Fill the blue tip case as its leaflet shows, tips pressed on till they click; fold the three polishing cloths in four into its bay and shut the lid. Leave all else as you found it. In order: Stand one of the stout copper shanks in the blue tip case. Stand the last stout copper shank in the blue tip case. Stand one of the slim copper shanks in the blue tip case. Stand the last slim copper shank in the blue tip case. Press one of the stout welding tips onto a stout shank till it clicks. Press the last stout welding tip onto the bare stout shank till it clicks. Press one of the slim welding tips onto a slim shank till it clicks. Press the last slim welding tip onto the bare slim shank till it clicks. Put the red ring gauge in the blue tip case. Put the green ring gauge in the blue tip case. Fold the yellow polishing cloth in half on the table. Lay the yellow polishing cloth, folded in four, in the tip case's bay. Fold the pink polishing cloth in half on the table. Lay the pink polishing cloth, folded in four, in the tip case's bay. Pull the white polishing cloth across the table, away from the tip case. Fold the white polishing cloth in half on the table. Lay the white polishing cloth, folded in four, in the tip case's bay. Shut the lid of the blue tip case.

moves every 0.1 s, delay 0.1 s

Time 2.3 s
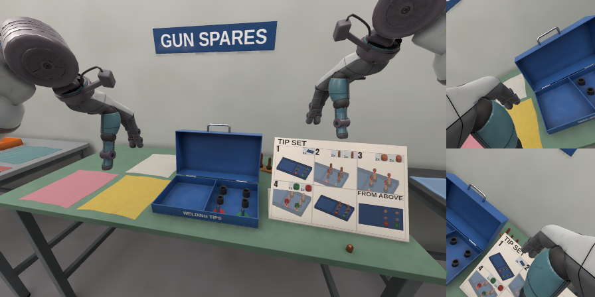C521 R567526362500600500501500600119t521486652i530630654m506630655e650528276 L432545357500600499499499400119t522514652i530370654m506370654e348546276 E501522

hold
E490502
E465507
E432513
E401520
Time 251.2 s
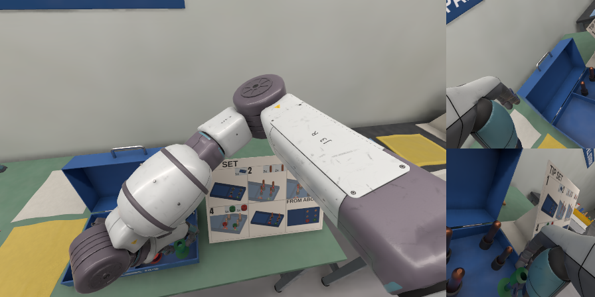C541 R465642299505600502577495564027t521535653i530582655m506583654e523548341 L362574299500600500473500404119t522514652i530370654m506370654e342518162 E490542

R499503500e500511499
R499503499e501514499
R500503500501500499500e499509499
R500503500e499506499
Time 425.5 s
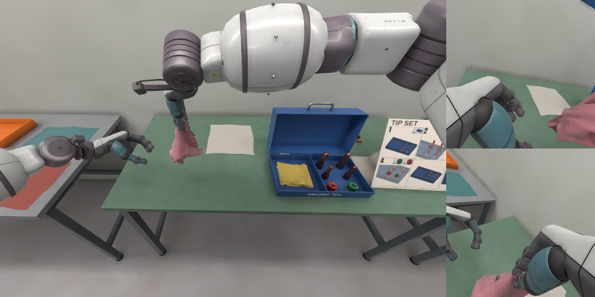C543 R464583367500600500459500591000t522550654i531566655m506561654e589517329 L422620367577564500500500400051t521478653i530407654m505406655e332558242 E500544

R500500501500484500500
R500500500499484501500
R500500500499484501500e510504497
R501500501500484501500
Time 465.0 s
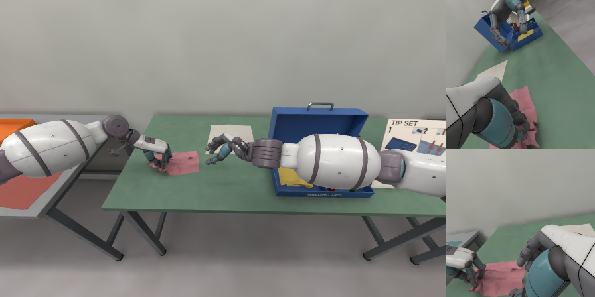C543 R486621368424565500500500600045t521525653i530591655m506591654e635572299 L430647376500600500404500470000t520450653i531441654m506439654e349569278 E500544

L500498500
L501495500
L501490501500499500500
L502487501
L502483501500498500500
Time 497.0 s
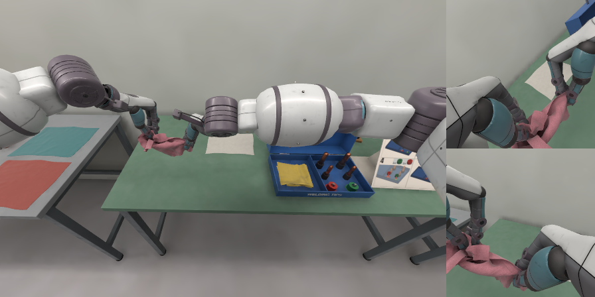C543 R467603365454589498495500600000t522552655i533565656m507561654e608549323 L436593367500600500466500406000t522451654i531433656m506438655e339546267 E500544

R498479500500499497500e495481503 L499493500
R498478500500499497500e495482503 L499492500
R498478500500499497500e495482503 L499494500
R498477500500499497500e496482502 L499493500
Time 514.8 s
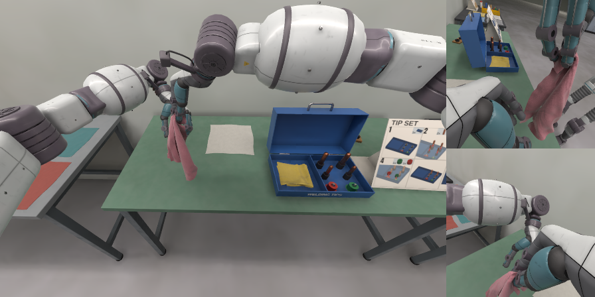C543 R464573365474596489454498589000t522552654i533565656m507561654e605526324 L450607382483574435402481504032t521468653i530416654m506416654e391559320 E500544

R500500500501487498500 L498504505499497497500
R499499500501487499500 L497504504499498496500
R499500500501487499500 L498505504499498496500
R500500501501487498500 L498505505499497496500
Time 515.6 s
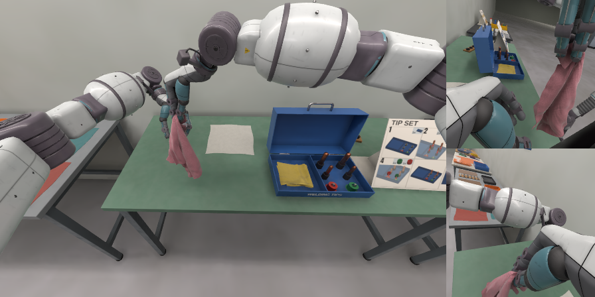C543 R464572365485598485424498565000t522552654i533565656m506562654e604528325 L449610386496572431400492497032t521468653i530416654m506416654e393563321 E500544

R500500501501488498500 L498505504499497496500
R499499500501487498500e493501503 L499504504499497496500
R499500500501488498500 L498504504499498497500
R499500500501490499500 L498503504499498497500
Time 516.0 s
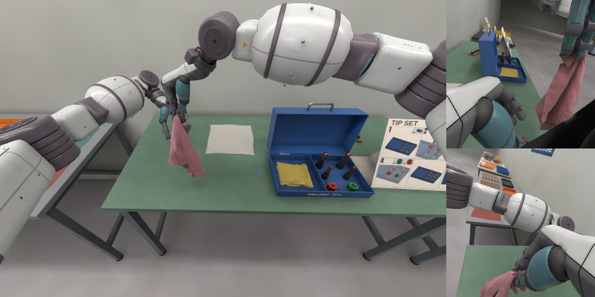C543 R464573365490598484414499550000t522553654i533565656m506562654e602530326 L448612388503571430400497493032t521468653i530416654m506416654e395566321 E500544

R500501501500493499500 L499503502
R500500501500496499500 L500502502500499499500
R500499500
hold
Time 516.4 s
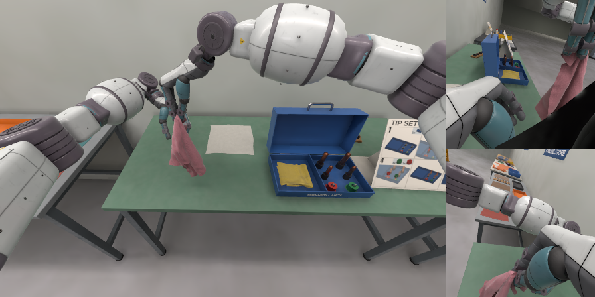C543 R464573365493598484409500543000t522553654i533565656m506562654e600531327 L448613390506571430400500491032t521468653i530416654m506416654e396567321 E500544

hold
hold
hold
hold
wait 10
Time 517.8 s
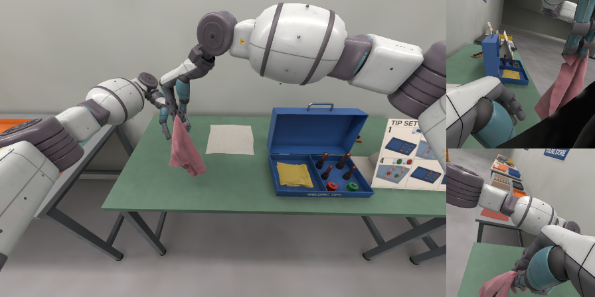C543 R464573365493598484410500543000t522553654i533565656m506562654e600531327 L448613389506571430400500491032t521468653i530416654m506416654e396567321 E500544

hold
hold
hold
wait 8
L499500499500499500500
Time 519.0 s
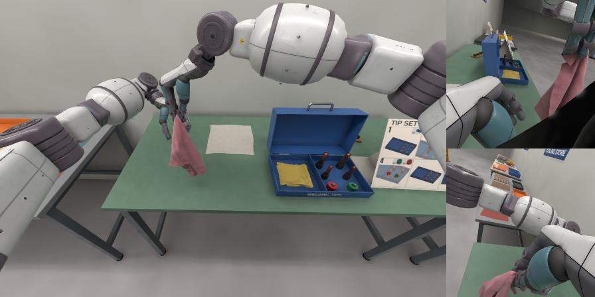C543 R464573365493598484410500543000t522553654i533565656m506562654e600531327 L448613389506571430400500491032t521468653i530416654m506416654e396567321 E500544

L497501499500497500500
L495502498500494500500
L493502497500491500500
L491502497500489499500e473502485
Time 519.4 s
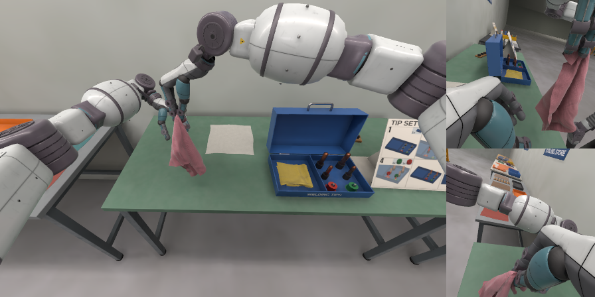C543 R464573365493598484410500543000t522553654i533565656m506562654e600531327 L447614389510571430401499485032t521468653i530416654m506416654e393567319 E500544

L490502496500488499500
L490504496500487500500
L490504496500486500500
L490504496500486499500
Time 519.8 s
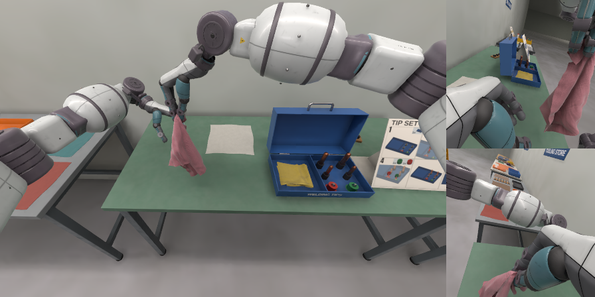C543 R464572365493598484410500543000t522553654i533566656m506562654e600531327 L444615387522571433405499468032t521468653i530416654m506416654e381568312 E500544

L490503495500487499500
L490504495500487500500
L490503496500487500500
L491503496500488499500e477499478
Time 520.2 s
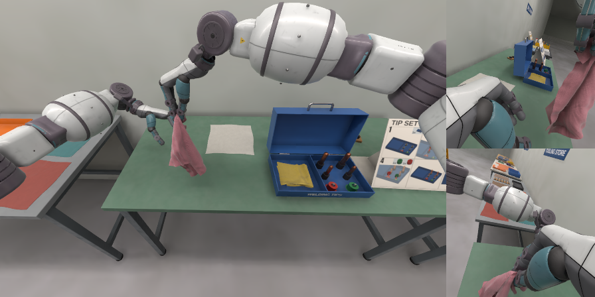C543 R464572365493598484410500543000t522553654i533566656m506562654e600531327 L440617386534571438413499451032t521468653i530416654m506416654e370570303 E500544

L492503496500489499500
L494502497501492500500
L497502498501496500500
L499501499500498500500
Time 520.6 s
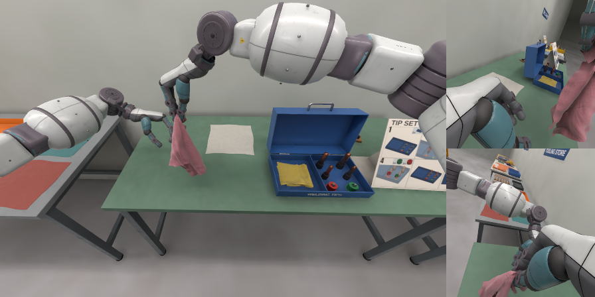C543 R464572365493598484410500543000t522553654i533566656m506562654e600531327 L438618384542571444420500439032t521468653i530416654m506416654e362570295 E500544

hold
hold
hold
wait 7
L500500499500499499500
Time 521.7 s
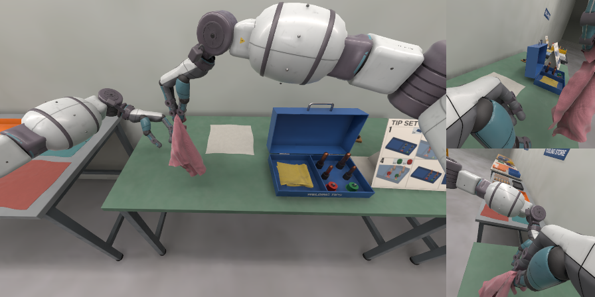C543 R464572365493598484410500543000t522553654i533566656m506562654e600531327 L437618384543571444421499439032t521468653i530416654m506416654e361570294 E500544

L499500498500497499500
L497500496499494499500
L495498493499492499500
L494498491499490499500
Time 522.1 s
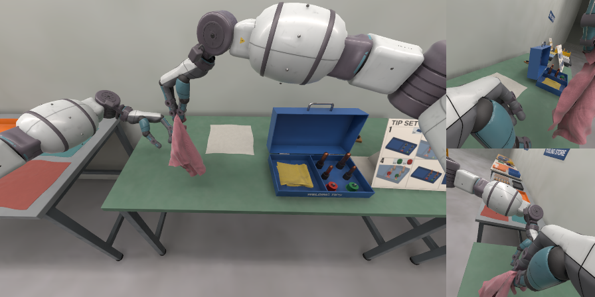C543 R464573365493598484410500543000t522553654i533566656m506562654e600531327 L437618383547570446425500434032t521468653i530416654m506416654e359570291 E500544

L494498490499488499500
L495499489499487498500
L495498490500488498500
L496499490500488498500
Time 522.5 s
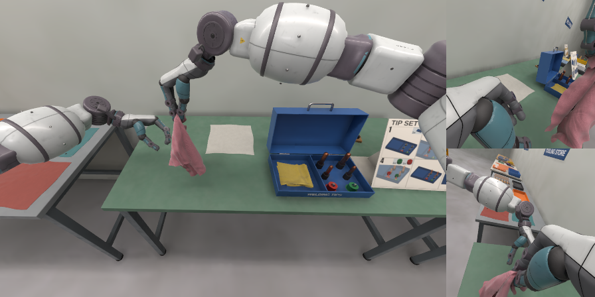C543 R464572365493598484410500543000t522553654i533566656m506562654e600531327 L435617379557568454437500422032t521468653i530416654m506416654e351569281 E500544

L497498490499487498500e482491474
L498498490499487498500
L499497490500488498500
L501498490500488498500
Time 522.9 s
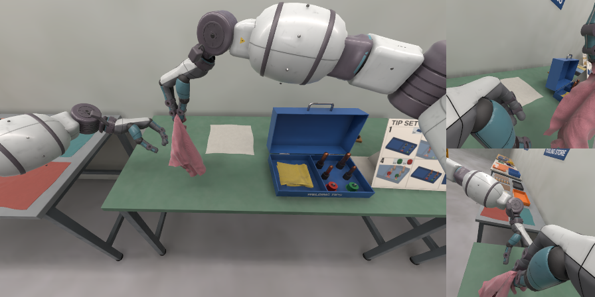C543 R464572365493598484410500543000t522553654i533566656m506562654e600531327 L435616375567566466454500411032t521468653i530416654m506416654e342566268 E500544

L502498491499487499500
L503497491499487499500
L503497491500488499500
L502498491500489499500
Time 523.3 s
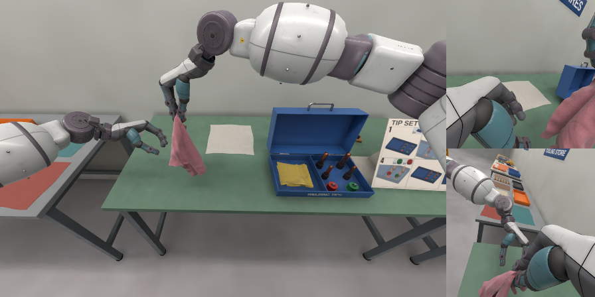C543 R464572365493598484410500543000t522553654i533566656m506562654e600531327 L436615372573565478472500404032t521468653i530416654m506416654e338562259 E500544

L502498492500491499500
L502498495500493499500
L501499497500496499500
hold
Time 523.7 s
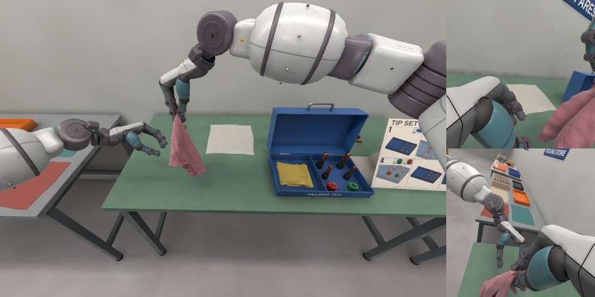C543 R464572365493598484410500543000t522553654i533566656m506562654e600531327 L437614370575564486482500402032t521468653i530416654m506416654e336560255 E500544

L500500500
hold
hold
hold
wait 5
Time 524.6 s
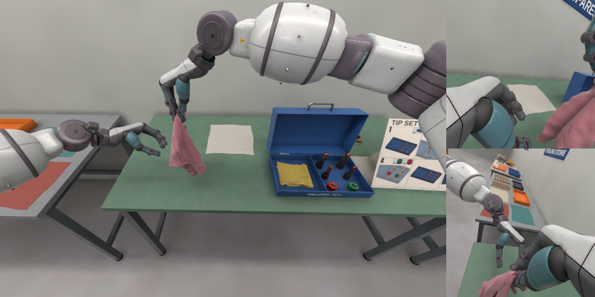C543 R464572365493598484410500543000t522553654i533566656m506562654e600531327 L437614370576564486482500402032t521468653i530416654m506416654e335559254 E500544

hold
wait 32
Li500499500
L501501500500501500500
L503501501500502500500t500495499i500502500m500501500
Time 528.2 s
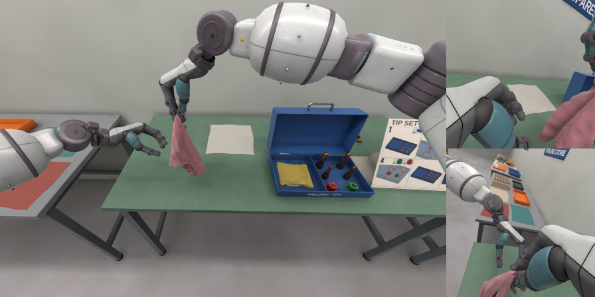C543 R464572365493598484410500543000t522552654i533566656m506562654e600531327 L437614370576564486482500402032t521468653i530415654m506416654e335559254 E500544

L507502502500505500500t500499500i500500501
L510502502500507500500t500499500i500499500m501500500
L513503502500510500500t501494499i500504499m500502500e508506517
L514502502500511500500t500500501i500502500m500501500
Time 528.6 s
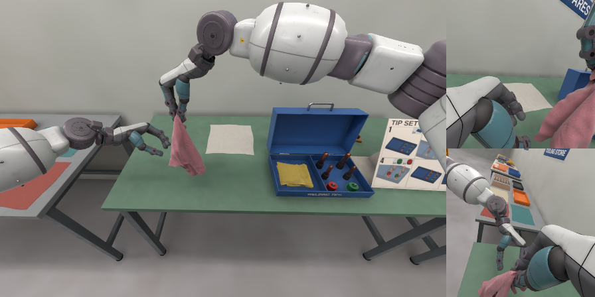C543 R464572365493598484410500543000t522552654i533566656m506562654e600531327 L440615370574564480474500403030t521466653i530415655m506416654e337562257 E500544

L515502502500511500500t500498500i500503500
L514504502500511501500t499503500i500500501
L514503502500511501500t500502500
L514504501500510500500i500499500
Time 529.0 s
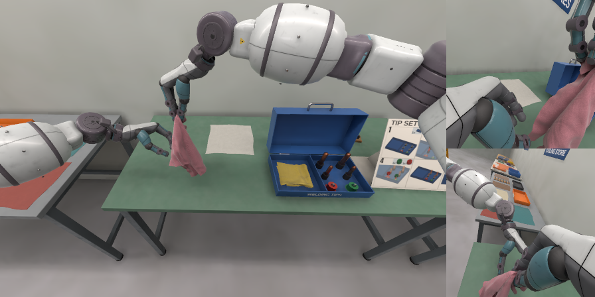C543 R464573365493598484410500543000t522552654i533566656m506562654e600531327 L446616370570564468458500409027t521465653i530418655m506418654e341565266 E500544

L513506499500507500500
L512508497500504500500
L511509495
L511510494
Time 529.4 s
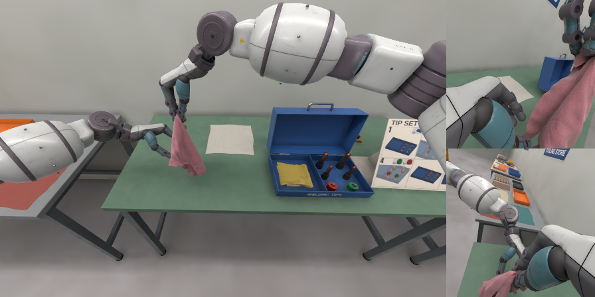C543 R464573365493598484410500543000t522552654i533566656m506562654e600531327 L451619369566564462450500413028t521466653i530418655m506418654e345569271 E500544

L509509494
L508508495
L506505497
L504503498
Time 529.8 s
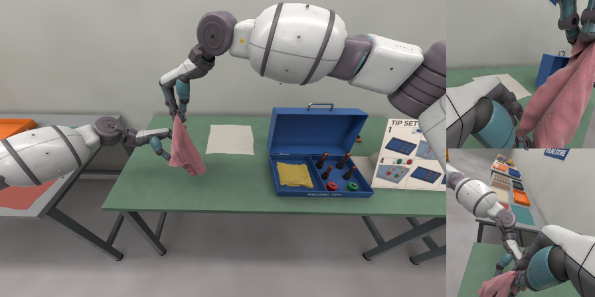C543 R464573365493598484410500543000t522552654i533566656m506562654e600531327 L455623367567564462450500413028t521466653i530418655m506418654e345571271 E500544

L501502499
hold
hold
hold
